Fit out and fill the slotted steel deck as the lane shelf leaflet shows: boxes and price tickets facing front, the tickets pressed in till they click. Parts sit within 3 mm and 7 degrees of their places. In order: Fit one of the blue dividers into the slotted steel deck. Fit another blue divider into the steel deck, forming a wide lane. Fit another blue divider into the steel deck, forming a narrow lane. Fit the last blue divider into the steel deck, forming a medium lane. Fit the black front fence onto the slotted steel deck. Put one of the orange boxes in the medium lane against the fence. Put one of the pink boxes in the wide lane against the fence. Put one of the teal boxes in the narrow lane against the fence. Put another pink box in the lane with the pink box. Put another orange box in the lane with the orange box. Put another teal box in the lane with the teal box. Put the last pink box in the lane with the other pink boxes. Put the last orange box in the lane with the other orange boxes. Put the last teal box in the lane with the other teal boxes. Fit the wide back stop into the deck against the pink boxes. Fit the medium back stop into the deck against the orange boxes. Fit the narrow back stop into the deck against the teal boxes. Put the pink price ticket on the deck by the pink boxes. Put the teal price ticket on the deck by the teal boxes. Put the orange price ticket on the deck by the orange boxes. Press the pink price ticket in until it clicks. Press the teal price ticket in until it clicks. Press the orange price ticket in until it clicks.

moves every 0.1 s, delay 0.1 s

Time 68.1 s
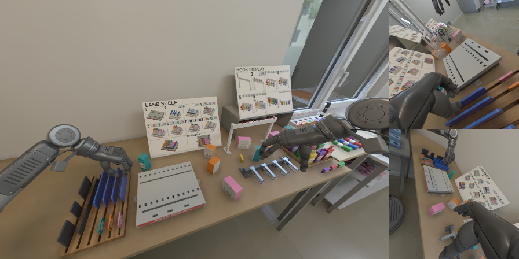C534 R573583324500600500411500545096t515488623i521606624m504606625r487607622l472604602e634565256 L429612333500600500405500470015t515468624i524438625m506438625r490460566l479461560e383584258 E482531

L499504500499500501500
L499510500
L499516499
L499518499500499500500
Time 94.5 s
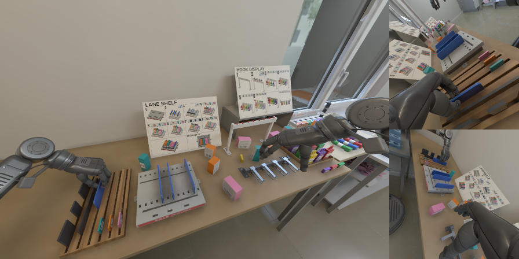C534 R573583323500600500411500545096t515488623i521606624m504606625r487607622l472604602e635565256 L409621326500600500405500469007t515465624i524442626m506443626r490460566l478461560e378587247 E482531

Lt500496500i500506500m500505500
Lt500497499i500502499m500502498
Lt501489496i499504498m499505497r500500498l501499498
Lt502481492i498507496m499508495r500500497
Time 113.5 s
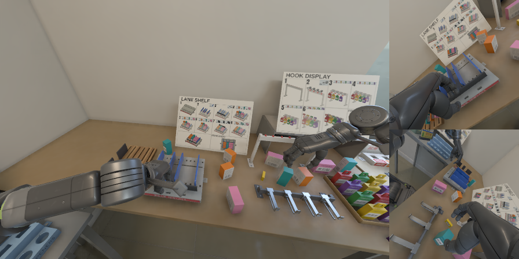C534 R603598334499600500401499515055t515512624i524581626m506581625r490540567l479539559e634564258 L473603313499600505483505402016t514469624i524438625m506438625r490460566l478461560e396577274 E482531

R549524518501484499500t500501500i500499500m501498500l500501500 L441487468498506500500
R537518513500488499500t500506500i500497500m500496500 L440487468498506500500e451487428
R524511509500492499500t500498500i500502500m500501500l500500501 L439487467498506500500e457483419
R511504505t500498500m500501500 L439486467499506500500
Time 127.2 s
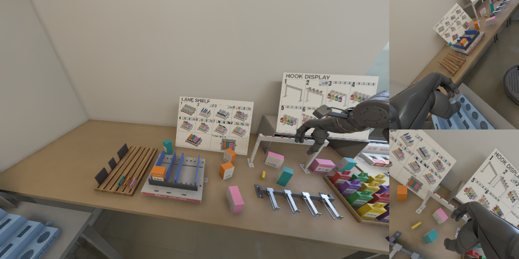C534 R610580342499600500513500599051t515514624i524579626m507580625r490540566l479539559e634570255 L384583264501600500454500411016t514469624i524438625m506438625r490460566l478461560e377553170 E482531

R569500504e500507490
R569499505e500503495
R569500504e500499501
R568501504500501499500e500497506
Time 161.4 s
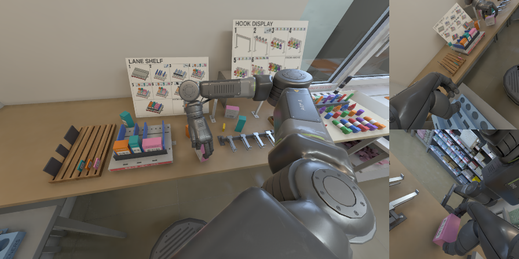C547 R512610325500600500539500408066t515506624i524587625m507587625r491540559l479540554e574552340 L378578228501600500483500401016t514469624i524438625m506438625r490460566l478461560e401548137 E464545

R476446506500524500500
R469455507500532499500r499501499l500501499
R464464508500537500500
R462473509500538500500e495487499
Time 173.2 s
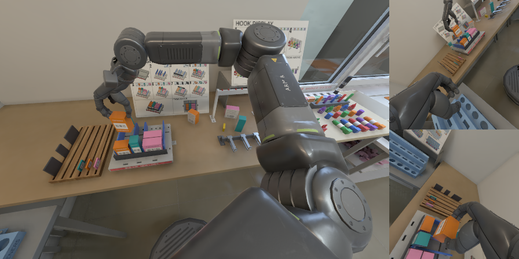C547 R438578332501600500400501497046t515516624i524577625m506577625r490543556l478542551e540530341 L378579228501600500483500401016t514469624i524438625m506438625r490460566l478461560e401548137 E464545

R495499498500492501500
hold
hold
R501499500
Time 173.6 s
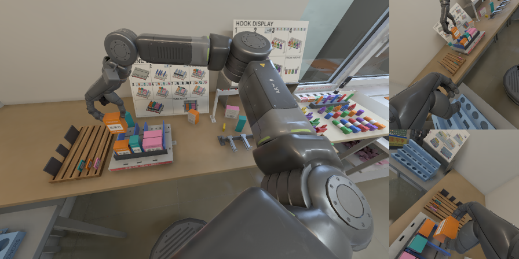C547 R435578331500600500402500482046t515516624i524577625m506577625r490543556l478542551e536533342 L379579229501600500483500401016t514469624i524438625m506438625r490460566l478461560e401548137 E464545

hold
R500503500
R501508501
R501517502500499499500
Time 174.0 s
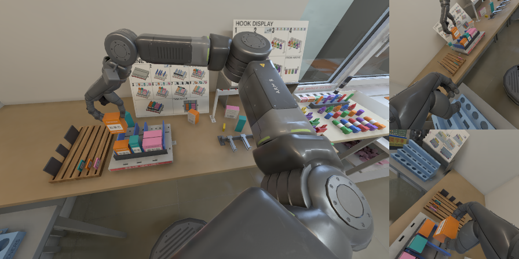C547 R434578331500600500402500482046t515516624i524577625m506577625r490543556l478542551e536534342 L379579229501600500483500401016t514469624i524438625m506438625r490460566l478461560e401548137 E464545

R501524502e498509502
R501528501t500514498e498509502
R501525500e500509503
R501519500e501509502
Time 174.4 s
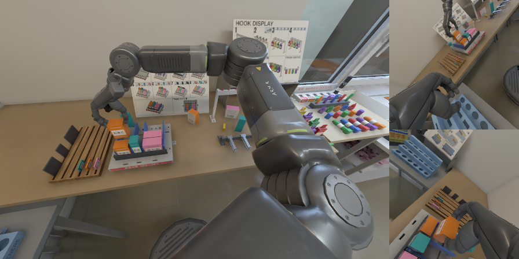C547 R434587331501600500402501481046t515516624i524577625m506577625r490543556l478542551e535537342 L379578228501600500483500401016t514469624i524438625m506438625r490460566l478461560e401548137 E464545

R501514500e500505501
R502509500
hold
R501500500
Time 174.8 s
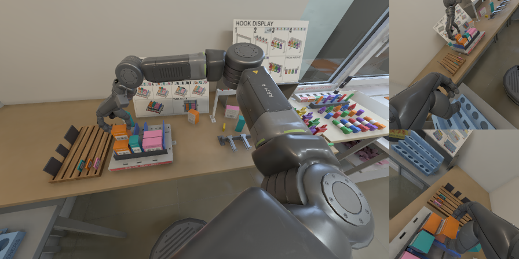C547 R434593332501600500402501481046t515516624i524577625m506577625r490543556l478542551e535539343 L378578229501600500483500401016t514469624i524438625m506438625r490460566l478461560e401548137 E464545

hold
hold
R501505501
R501512500499501501500
R502518499
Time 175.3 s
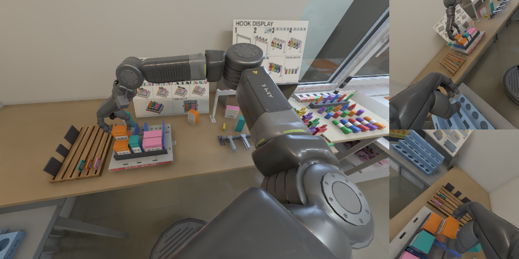C547 R434594332501600500402501481046t515516624i524577625m506577625r490543556l478542551e535540343 L378579229501600500483500401016t514469624i524438625m506438625r490460566l478461560e401548137 E464545

R502520497
R502517498
R501512499t500511499i500495500m500494499
R501505500t500504500i500498500m500498500
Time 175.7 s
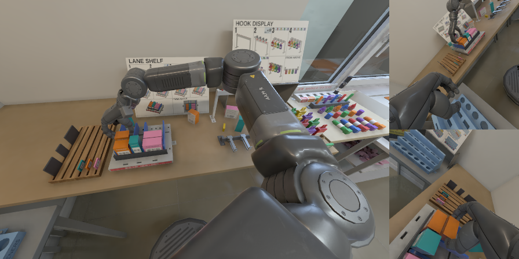C547 R435602331500600499402500482046t515516624i524577625m506577625r490543556l478542551e535544344 L379579229501600500483500401016t514469624i524438625m506438625r490460566l478461560e401548137 E464545

Rt500499500i500501500m500501500
Rt500499500i500501500m500501500
Rt500498500i500502500m500502500
Rt500498500i500503500m500502500
Rt500495500i500505500m500505500r500499501l500499501
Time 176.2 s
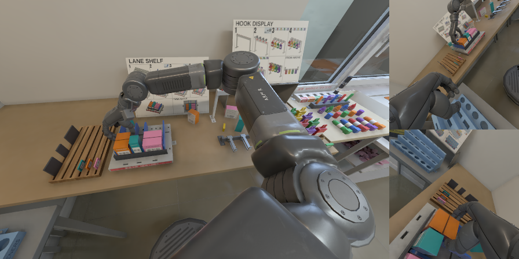C547 R435603331500600499402500482051t514514624i524579625m506579626r490543556l478542551e535544344 L378579229501600500483500401016t514469624i524438625m506438625r490460566l478461560e401548137 E464545

Ri500504500r500499502l501497503
Rt501497500r500498506l501497504
Rr500499504l501499505
Rl500500504
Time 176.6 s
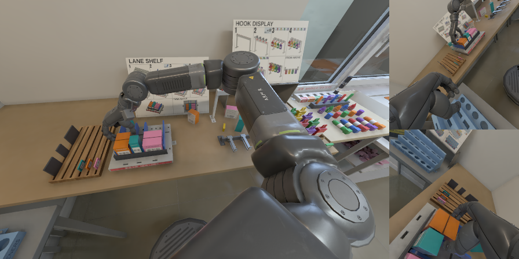C547 R435603331500600499402500482059t515510624i524584625m506584625r490541560l478539555e535544344 L378579229501600500483500401016t514469624i524438625m506438625r490460566l478461560e401548137 E464545

R501493501r500498503l500500502
R500486502t500503500i500497500m500497500r500499505l501499503
R497477510500504500500t500505500i500495500m500495500
R493474521500510500500i500495500m500495500e497485497
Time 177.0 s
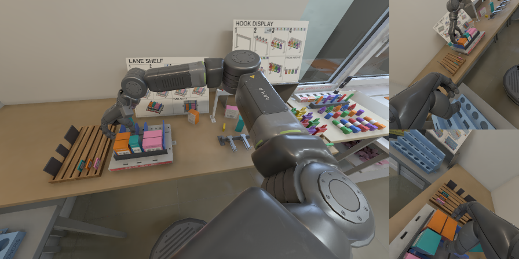C547 R434600331500600499402500483057t515511624i524582625m506583626r490539564l479539558e535544344 L378579229501600500483500401016t514469624i524438625m506438625r490460566l478461560e401548137 E464545

R487479538500519500500t500501500i500499500m500499500e491483495
R483488551500525500500t500505500i500498500m500497500l500501500
R480496558500528500500t500501500i500499500m500499500
R480501559501529501500t500503500i500498500m500498500
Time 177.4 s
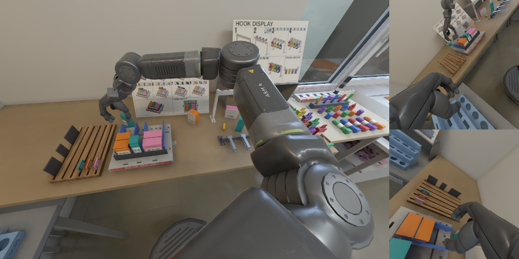C547 R429593347500600499400500509049t515515625i524579625m506579626r490540566l479539559e532538342 L378578229501600500483500401016t514469624i524438625m506438625r490460566l478461560e401548137 E464545

R481506555501528501500t499500500e471500493
R484509548501524500500e470503492
R490512532501516500500e478504494
R495513517501509500500
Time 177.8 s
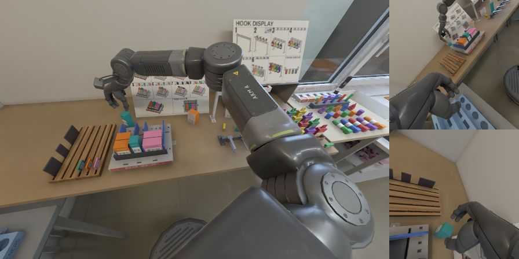C547 R421596367500600499410501543047t515516625i524577625m506578626r490540566l479539559e521539340 L379579229501600500483500401016t514469624i524438625m506438625r490460566l478461560e401548137 E464545

R499510506
hold
hold
hold
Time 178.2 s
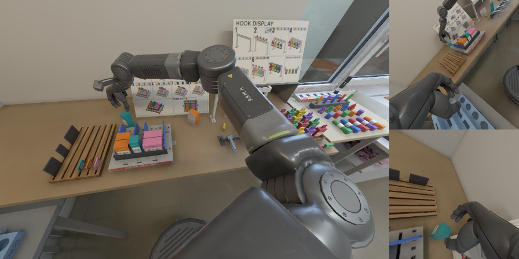C547 R421599370500600500412500547047t515516625i524577625m506578626r490540566l479539559e518540339 L379578228501600500483500401016t514469624i524438625m506438625r490460566l478461560e401548137 E464545

hold
hold
R502498500
hold
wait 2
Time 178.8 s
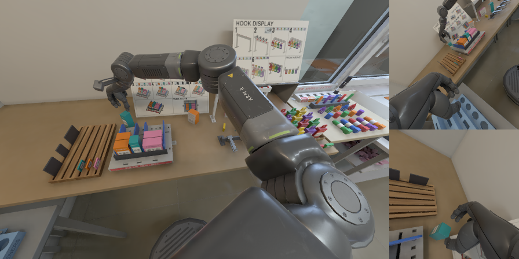C547 R421599370500600500412500547047t515516625i524577625m506578626r490540566l479539559e518540339 L379578228501600500483500401016t514469624i524438625m506438625r490460566l478461560e401548137 E464545

R501505499500498500500
R501511499500496500500
R501518499500496500500
R501520500500497501500
R501519500
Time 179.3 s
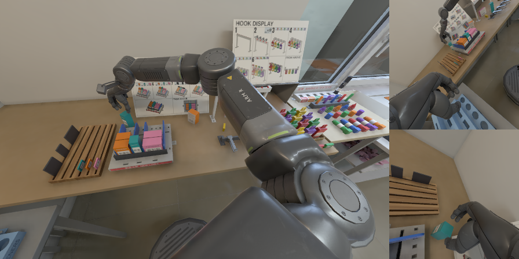C547 R421604369500600500410500543047t515516625i524577625m506577626r490540566l479539559e518544340 L379578229501600500483500401016t514469624i524438625m506438625r490460566l478461560e401548137 E464545

R501513500t500503500i500497500m500497500
R501506500t500508500i500492500m500491500
Rt500512500i500488500m500488500
Rt500512500i500489500m500489500
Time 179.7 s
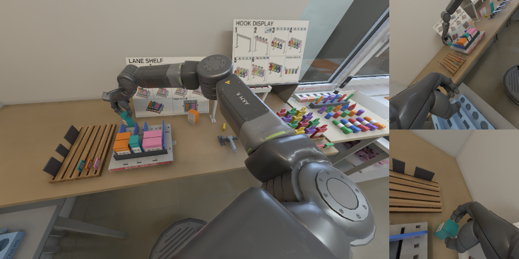C547 R421609369499600500409500542037t515521625i524572625m506572626r490540566l479539559e518546340 L379578228501600500483500401016t514469624i524438625m506438625r490460566l478461560e401548137 E464545

Rt501503499i500498499m500498499
Rt501508498i499497499m500497498r500501498l500500499
Rt502514496i499495498m500495497r500500497l500500497
Rl501500497
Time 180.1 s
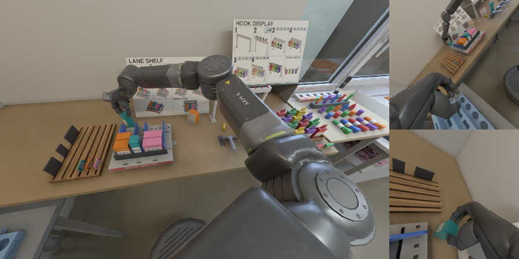C547 R421609369500600500409500542028t515525624i524568625m507568625r490540565l479539559e518546340 L379578228501600500483500401016t514469624i524438625m506438625r490460566l478461560e401548137 E464545

Rt501514497i499492499m499493498r500500497
Ri499492498r500500497l501501498
R501498499l500500498
R501495500r500500497l500500498
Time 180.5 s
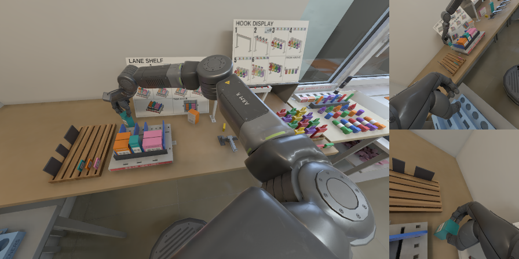C547 R421609369500600500409500542026t515526624i524568625m506567625r490540562l479540556e518546340 L379578228501600500483500401016t514469624i524438625m506438625r490460566l478461560e401548137 E464545

R501489500l500500498
R502479500
R503468497500499500500m500494498r500501498l500501498e503484499
R507454492500496500500e509476499
